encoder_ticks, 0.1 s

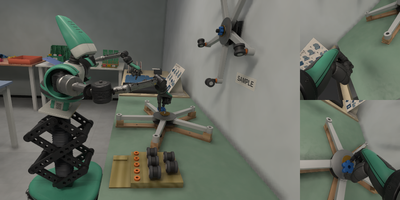R joints 103 42 -84 74 107 -64 -31, 639 -149 143, -1 0 -100, 51 86 -1, 23, tips 15 20 124, 15 71 125, 6 45 63, -10 42 56, -22 41 51. L joints 88 95 -59 116 89 -69 17, 482 398 206, 0 0 -100, -100 10 0, 0, tips 21 -44 80, 18 -48 125, 6 -44 74, -10 -40 66, -22 -39 60. Torso joints 171. Base. Camera 451 -1355 590, 9 95 -31, 100 -7 6
3222,2526,1088,2892,3264,1320,1700,23,15,20,124,15,71,125,6,45,63,-10,42,56,-22,41,51,3052,3134,1375,3365,3055,1268,2238,0,21,-44,80,18,-48,125,6,-44,74,-10,-40,66,-22,-39,60,171,0,0,2048

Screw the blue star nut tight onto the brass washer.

3226,2441,1100,2792,3262,1312,1679,7,16,36,121,17,56,122,6,45,63,-11,42,56,-21,41,51,3052,3134,1375,3365,3056,1267,2238,0,21,-45,80,18,-48,125,7,-44,74,-10,-40,67,-22,-38,60,171,0,0,2048
